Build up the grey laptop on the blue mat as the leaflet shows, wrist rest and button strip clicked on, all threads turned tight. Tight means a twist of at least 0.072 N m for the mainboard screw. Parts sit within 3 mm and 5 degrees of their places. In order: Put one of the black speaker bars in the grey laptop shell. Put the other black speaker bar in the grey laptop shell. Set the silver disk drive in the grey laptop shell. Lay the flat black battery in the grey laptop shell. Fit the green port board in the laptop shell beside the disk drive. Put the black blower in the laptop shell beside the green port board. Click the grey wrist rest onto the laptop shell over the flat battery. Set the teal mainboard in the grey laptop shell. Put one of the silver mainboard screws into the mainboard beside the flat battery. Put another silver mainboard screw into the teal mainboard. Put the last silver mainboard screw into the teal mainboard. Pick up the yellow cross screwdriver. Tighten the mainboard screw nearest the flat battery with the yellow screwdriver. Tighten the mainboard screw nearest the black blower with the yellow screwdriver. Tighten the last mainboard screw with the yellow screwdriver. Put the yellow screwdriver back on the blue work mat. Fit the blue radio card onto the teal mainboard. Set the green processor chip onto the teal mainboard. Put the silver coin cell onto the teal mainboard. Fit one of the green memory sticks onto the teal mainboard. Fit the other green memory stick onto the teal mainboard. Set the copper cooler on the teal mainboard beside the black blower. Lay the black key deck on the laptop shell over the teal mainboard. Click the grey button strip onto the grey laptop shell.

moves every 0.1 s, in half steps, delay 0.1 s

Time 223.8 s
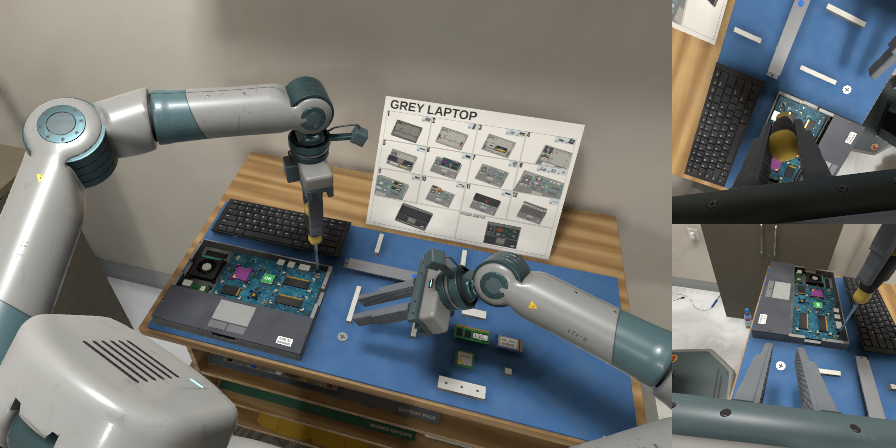C546 R506689381424561521528501596032e617645307 L485674420500600500536500407028e404603391

L501498494500354500500e516466484
L501496494500352500500
L502498496500352500500e519466482
L501496497500352500500
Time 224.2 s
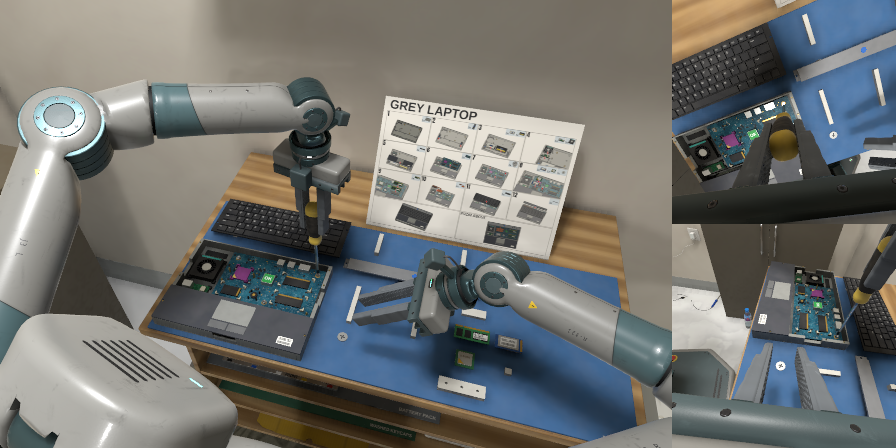C546 R506689381424561521528501596032e617645307 L485674419500600500592500461028e406598388

L502498499500354500500e524466479
L502496499500354500500
L502498499500360500500
L500504500500398500500e521480485
